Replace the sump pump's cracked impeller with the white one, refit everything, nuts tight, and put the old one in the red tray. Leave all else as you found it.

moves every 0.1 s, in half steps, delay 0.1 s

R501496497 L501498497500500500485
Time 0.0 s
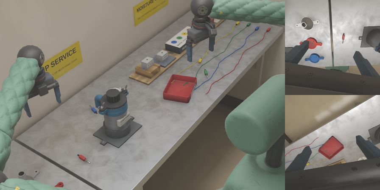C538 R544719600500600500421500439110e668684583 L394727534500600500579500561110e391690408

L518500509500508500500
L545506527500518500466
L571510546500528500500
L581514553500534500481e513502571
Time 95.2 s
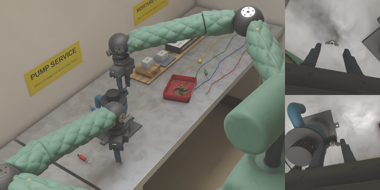C538 R463752595500600500568500574037e589676588 L458788531500600500511500599054e392707426

R502496499500600500500e479482488
R502498499500602500500
R503498501500600500500
R504498499500602500500e477480484
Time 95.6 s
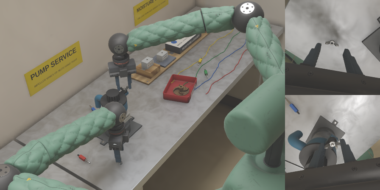C538 R463753595500600500599500511037e587670585 L458788531500600500511500599054e392707427

R504498499500602500500
R503498498500596500500
R504496499500564500500
R503496501
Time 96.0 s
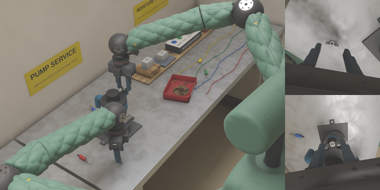C538 R463753595500600500583500445037e586664582 L458789530500600500511500599054e392708426

R504496499500506500500
hold
L502500499
L502514499
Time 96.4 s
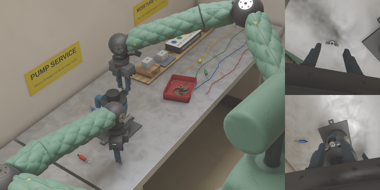C538 R463753595500600500576500435036e586663581 L458789531500600500511500599054e392707426

L501530497500498500500
L501538497
L501534497
L502518499
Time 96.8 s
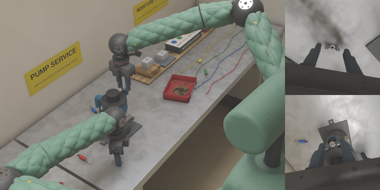C538 R463753595500600500576500435036e586663581 L457795530500600500510500600054e391711427

hold
L504498499
L504498499500500500460e504502512
L503498501500500500460
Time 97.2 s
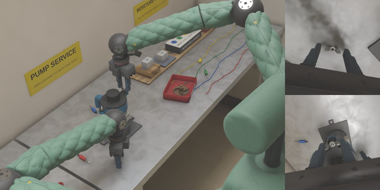C538 R463753595500600500576500435036e586663581 L458797530500600500510500600054e391712427

L502496499501500502460
L502498499501500502490
L502498499500500500490
L503498501500500500490
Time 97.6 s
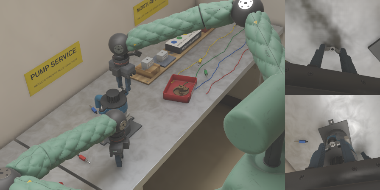C538 R463753595500600500576500435036e586663581 L458797530499600500510500600037e391711427

hold
hold
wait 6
R504498499500500500514 L502470499
R504494499 L501440502
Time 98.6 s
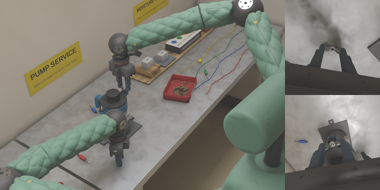C538 R463753595500600500576500435036e586663581 L458797530500600500510500600037e391711427

R504476499 L501412504
R508454502500500500506 L500398510e507454503
R532440512 L495392518
R562438523500500500505 L489390527
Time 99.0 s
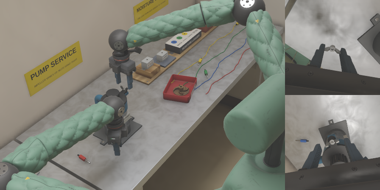C538 R464747595500600500576500435056e587661581 L457779532500600500510500600037e392704426

R586446533 L485396537
R594456534500500500506 L481404547e516464530
R597466538 L476414556e519466538
R599468538500500500503 L470420565
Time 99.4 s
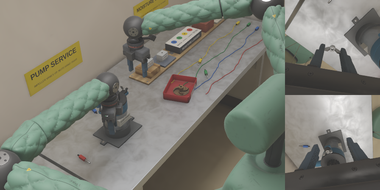C538 R481737602500600500576500435067e603657582 L453758540500600500510500600037e394695428

R601474537 L465430573
R598476536 L463438577
R593484535e572536516 L463454579e528492565
R583492532e564546519 L464474574e527498564
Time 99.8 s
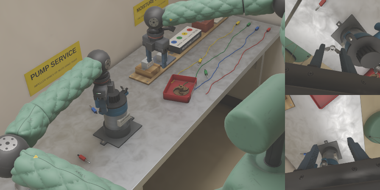C538 R501732610499600500576501435070e623658583 L446745556500600500510500600037e398689436

R561508521 L475504552
R534514510 L487526524
R513510501 L493524505
hold
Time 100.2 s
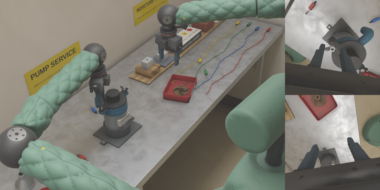C538 R512734614499600500576500435070e635664585 L441746565499600500510500600037e402690444

hold
L502498496
hold
hold
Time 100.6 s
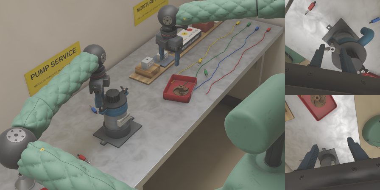C538 R513734614500600500576500435070e636664585 L441747565499600500510500600037e402690444

L498498497
R497496495 L497498495
L498498494
hold
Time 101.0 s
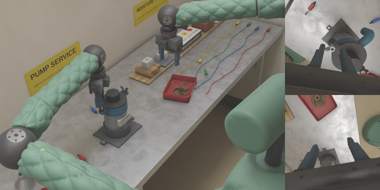C538 R512735614500600500576500435070e636664585 L441747565499600500510500600037e401690444

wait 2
L499500498
L499504498
L498506497
L499506496
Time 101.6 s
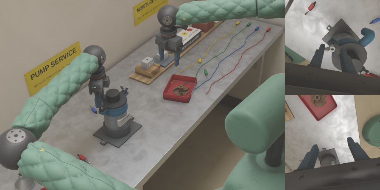C538 R512735614500600500576500435070e636664585 L441748565499600500510500600037e401691444

L499506496
L501506497
L501506497
L501508497
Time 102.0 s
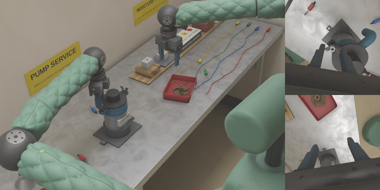C538 R512734614500600500576500435070e636664585 L441749565499600500510500600037e401692444

L501506497
L501506497
hold
hold
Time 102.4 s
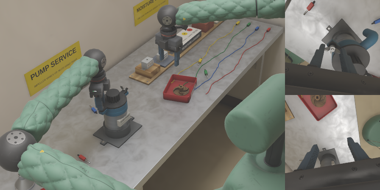C538 R512735614500600500576500435070e636664585 L441752565499600500510500600037e401693444

L501500497500546500500e502514513
L501500497500592500500
L501500497500614500500e500526514
L499502496500616500500
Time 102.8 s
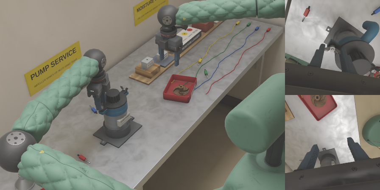C538 R512734614500600500576500435070e636664585 L441752565499600500540500592037e400694444

L499502496498616501500e501526516
L499502496498608501510
L499502496500570500509
L499502496500530500500
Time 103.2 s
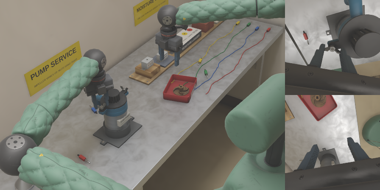C538 R513734614500600500576500435070e636664585 L441752565500600500593500536037e400698445

hold
L499494496
L502490482
L503490466e494496485
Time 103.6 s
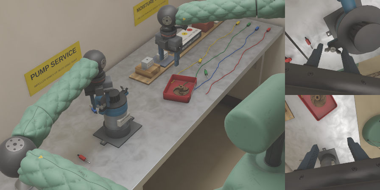C538 R512735614500600500576500435070e636664585 L441752565500600500597500523046e400699445

L489492464
L473494472
L453498489
L443498505
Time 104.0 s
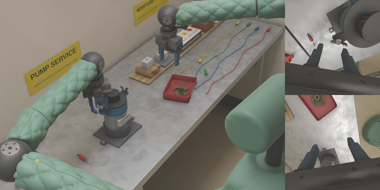C538 R513734614500600500576500435070e636664585 L439751559499600500597500523046e397697439

L458498527
L480498541
L504498544
L521498534e521498548
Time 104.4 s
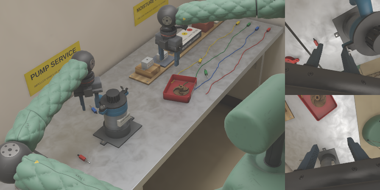C538 R512734614500600500576500435070e636664585 L430751564500600500597500523046e398699441

L535496512e514498531
L539494490
L533496467500500500500
R499496496 L520496452
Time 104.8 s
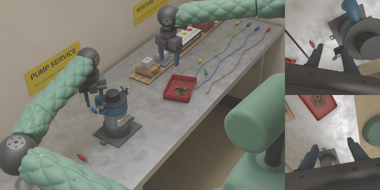C538 R512735614500600500576500435070e636664585 L436751567499600500597501523045e400698445

L496498449
L478498457
L465498481
L463498506e504506512
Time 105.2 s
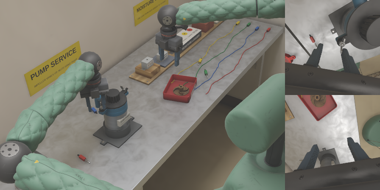C538 R513734614500600500576500435070e636664585 L436751559499600500597501523046e397698438

L467498530e512504531
L481498543e518506546
L502498545e522508556
L521498534e521506551
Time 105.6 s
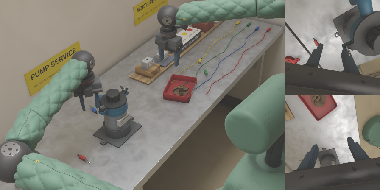C538 R512735614500600500576500435070e636664585 L430751564500600500597500523046e398698441

L535498512
L539496490
L533496467
L520496452
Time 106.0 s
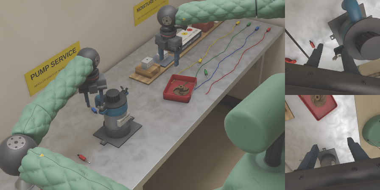C538 R512735614500600500576500435070e636664585 L436752567499600499597501523045e400698445

L496498449
L479498459
L466498482e495506489
L462498505
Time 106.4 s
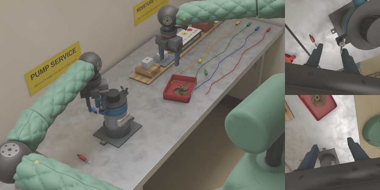C538 R513734614500600500576500435070e636664585 L436751559499600500597501523046e397699438

L468498527
L481498543
L503498547
L521498537
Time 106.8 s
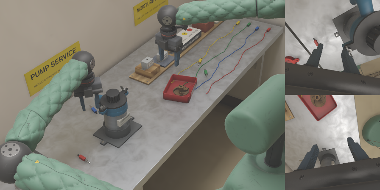C538 R512734614500600500576500435070e636664585 L430752563500600499597500523046e398699441

L535496512
L540494494e508500519
L539496493e508500519
L533498499
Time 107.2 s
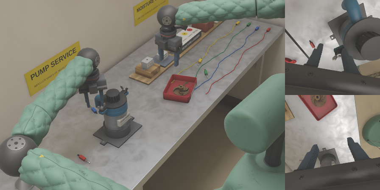C538 R512735614500600500576500435070e636664585 L436752567499600499597501523046e400698446

L522502490
L512502479
L504500478
hold
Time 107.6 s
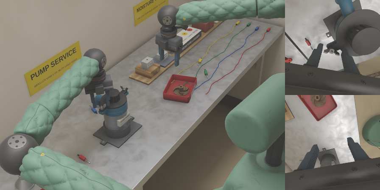C538 R513735614500600500576500435070e636664585 L441752566499600500597501523046e400698446

hold
hold
hold
hold
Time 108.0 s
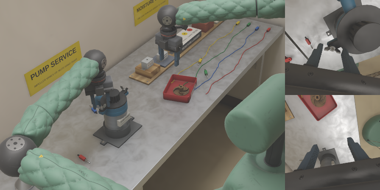C538 R512735614500600500576500435070e636664585 L441752565499600500597501523046e400698445

hold
L499494496
hold
hold
hold
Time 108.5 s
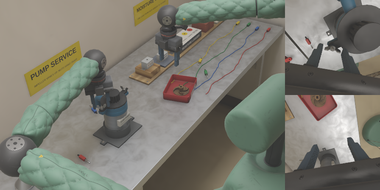C538 R512735614500600500576500435070e636664585 L441752565499600500597501523046e400698445

L499500498
L499500498500502500460
L499500498500502500460
L501496497500500500460
L501496497500500500462
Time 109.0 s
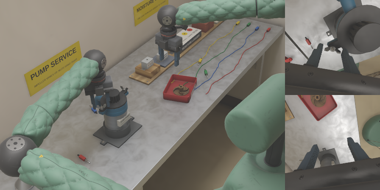C538 R512735614500600500576500435070e636664585 L441752565500600500598501522038e400698445

L501496497500508500500
L501496497500546500500e504510512
L501496497500586500500
L501496497500610500500e502522513
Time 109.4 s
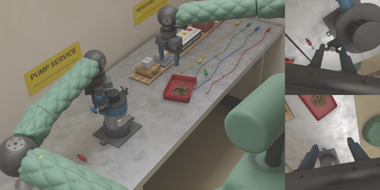C538 R512735614500600500576500435070e636664585 L441752565499600500599501510037e400699445

L499496496500612500500
L501496497500614500500e502520513
L501496497500614500500
L501496497500614500500e504518517
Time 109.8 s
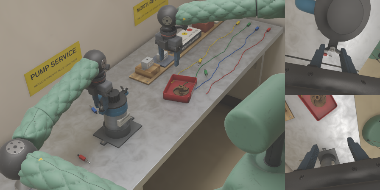C538 R512735614500600500576500435070e636664585 L441752565499600500577501436037e399702445

L501496497498614501500
L501496497498614501500e504516512
L501496497499612498500
L501498497499614498500e502516510
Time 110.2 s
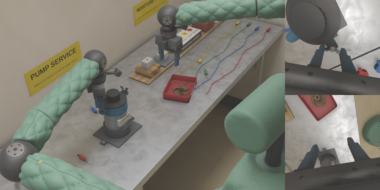C538 R512735614500600500576500435070e636664585 L441753565499600500506500400037e399704445

L499498496498608501500
L499498496498570501500
hold
L499496498500508500500
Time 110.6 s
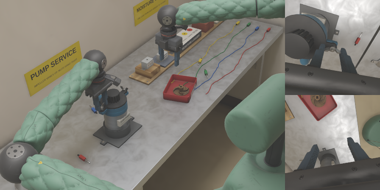C538 R512735614500600500576500435070e636664585 L441753565499600500442499419037e399706446

hold
hold
L499498498500502500513
hold
hold
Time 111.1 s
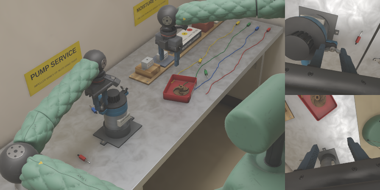C538 R512735614500600500576500435070e636664585 L441753565499600500440499420037e399706446

hold
L499492496
L499472496
L496448491500500500510
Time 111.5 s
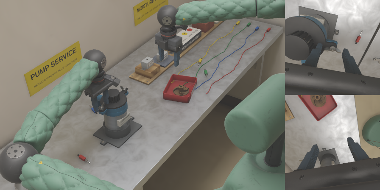C538 R512735614500600500576500435070e636664585 L441752565499600499439499421050e399706446

L478432472e497478485
L456428450502500499509e487474460
L436434432e479478439
L430444424
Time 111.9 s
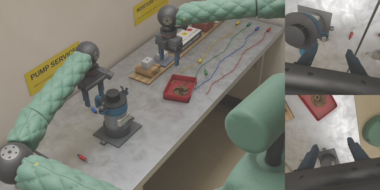C538 R512735614500600500576500435070e636664585 L435739558500600500439500421069e397701440

L430460424
L438474431
L455496449
L471514469498500501500
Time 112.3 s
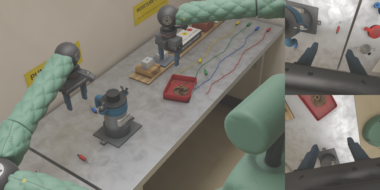C538 R512734614500600500576500435070e636664585 L421732544500600501439500421069e392699424

L487514485
hold
hold
hold
hold
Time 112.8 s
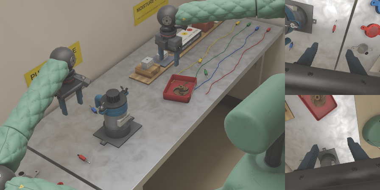C538 R512735614500600500576500435070e636664585 L418734541499600500439499421069e391701420

hold
L503498501
Le502500510
hold
hold
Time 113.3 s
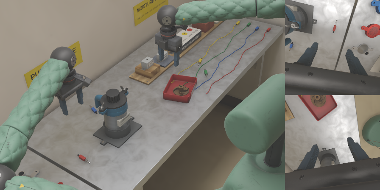C538 R512735614500600500576500435070e636664585 L419734542499600500439499421069e391701420

hold
hold
hold
hold
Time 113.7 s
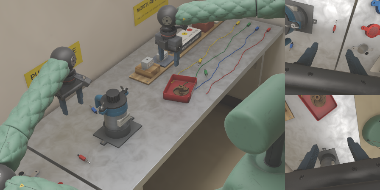C538 R512735614500600500576500435070e636664585 L419734542499600500439500421069e391700420

hold
hold
hold
hold
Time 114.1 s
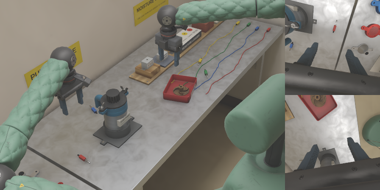C538 R512735614500600500576500435070e636664585 L419734542499600500439500421069e391700420

done
